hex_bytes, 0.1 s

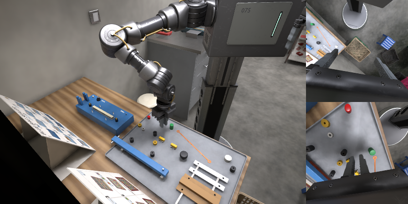R 38 644 608, 0 100 0, 79 0 62, 15. L 535 249 600, 0 100 0, 100 0 -5, 110. Camera 714, -2 64 77, 100 2 0

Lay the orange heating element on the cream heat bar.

6C1887848805809829DD3800800800800800800000
